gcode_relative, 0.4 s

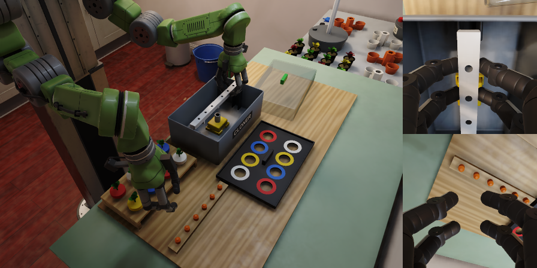R 561 -214 200, 18 10 -98, -49 87 0, 23, tips 18 -19 147, 18 20 147, -18 19 146, -18 -19 146. L 428 287 131, 0 0 -100, 100 -2 0, 13, tips 19 13 145, 18 -16 145, -18 -15 146, -18 14 145. Base. Camera 857 -464 774, -43 56 -71, 82 58 -3

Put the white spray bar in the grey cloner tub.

T1 G91 G1 X0.0 Y0.0 Z0.0 A0.0 B0.0 C0.0 S23.5
T2 G91 G1 X0.2 Y0.4 Z-32.0 A0.0 B0.0 C0.0 S0.0
